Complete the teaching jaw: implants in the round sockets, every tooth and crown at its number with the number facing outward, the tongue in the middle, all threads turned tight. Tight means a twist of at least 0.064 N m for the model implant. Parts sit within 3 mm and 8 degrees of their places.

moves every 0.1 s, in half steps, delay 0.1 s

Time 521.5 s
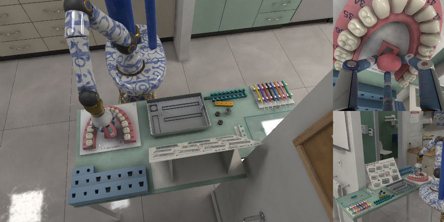C560 R434746364509599493599492512045t500468646i528516645m475511644e422634433

hold
R502500499500500500500
R503496501
R501494502496504500500t500512496i489491497m507494497
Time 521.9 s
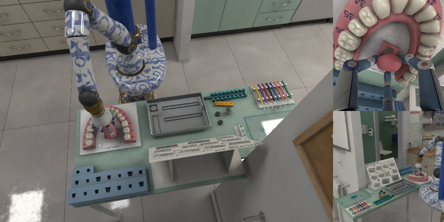C560 R434746364509599493599492512044t500468647i528517645m476510645e423634433

R499494503490510498500
R496494505485516497500
R494498505479520495500i490488496m504499499
R496502505477520494500
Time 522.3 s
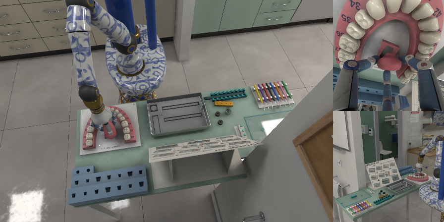C560 R433745365510598480600490502036t500473645i525514645m479508643e425631439

R496504505477520494500t500510497i491492496m507497497
R494504505476522497500i491494497m507495497
R494504505476522497500t500509498
R496502505479518495500
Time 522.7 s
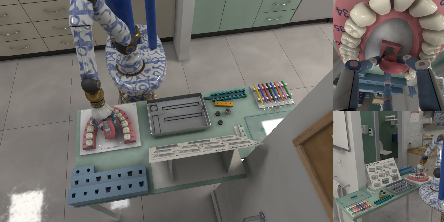C560 R432746365509592461598485488034t500474645i524513645m480508643e426629445

R497502504485514497500
R499502503489510496500
R500502500495506498500
R499502498497502499500
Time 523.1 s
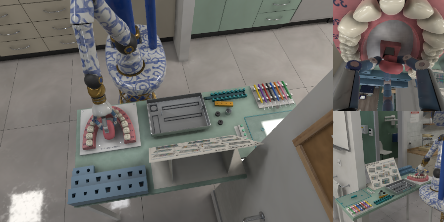C560 R432746365508588453597481482034t500474646i524513645m480508643e426628447

hold
hold
hold
R499500498500498500500t500508497i491494497m507496497
R497498495499496498500
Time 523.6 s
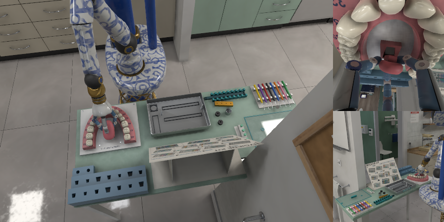C560 R432746365508587452597481482034t500474646i524513645m480508643e425629447

R495496491496494497500
R495496489496492497500
R495498491498494496500
R497504495499496498500
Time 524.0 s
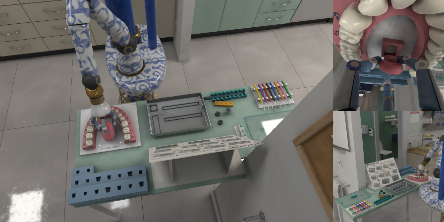C560 R431745363512587451597479487034t500474646i524514646m481507643e419631448

R498506496497498499500
R501504497
R500504500
hold
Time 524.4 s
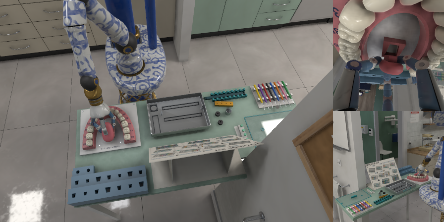C560 R431746363514586451597478489034t500474646i524514646m481507643e418631447

R499498498t500507498i490495497
R501498497
hold
hold
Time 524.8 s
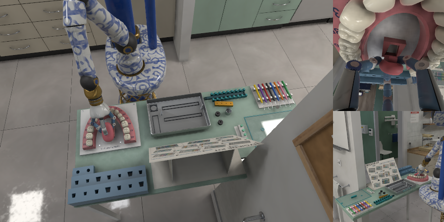C560 R431746363514586451597478489033t500474646i523514646m481507643e418631447

hold
R500500500
R500502500t500504499i495497498m504498498
R501502497503500501500t500501500i499500500m501500500
R503504496t500499500i501500500m499500500
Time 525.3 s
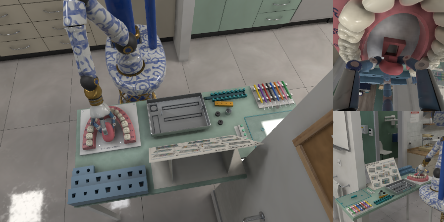C560 R431746363513586451597478489034t500473646i524515646m481507643e418631447

R504508498503500501500t500498500i501501500m498501500
R505510502503500501500t500498500i502501500m498501500
R506510504504500500500t500497500i503501500m497502500
R506508504t500491500i507504501m491507502
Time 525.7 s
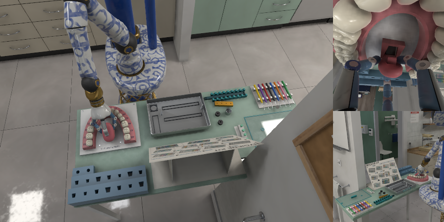C560 R432748363513588453597479488040t500470646i526516646m478508643e419631444

R505506502503500501500t500484500i512506501m486511503
R504506503503500501500t500484500i512506501m486511503
Rt500492500i509505500m490508502
Rt500499500i504502500
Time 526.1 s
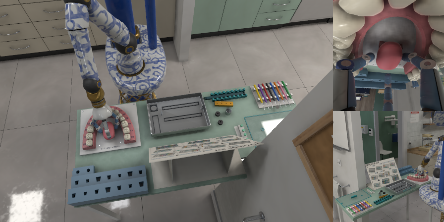C560 R433750363513588455597480488072t500454647i538522647m464520647e420631443

R500500500i501501500
Ri499500500m499501500
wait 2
R500488500m500501500
R500476500503500501500
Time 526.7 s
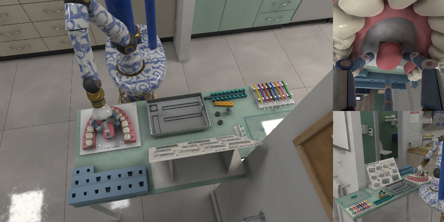C560 R433749363513588455597480488073t500455647i539523647m462522647e421631444

R500464500507500501500
R502456499513500503500
R501456497516500505500
R501460497522500507500
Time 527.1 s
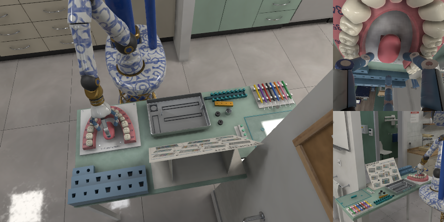C560 R433741364511591461597482486073t500455647i539523647m462522647e428628447

R501462497523500506500
R499462498522500504500
R499476498513500504500
R499490498
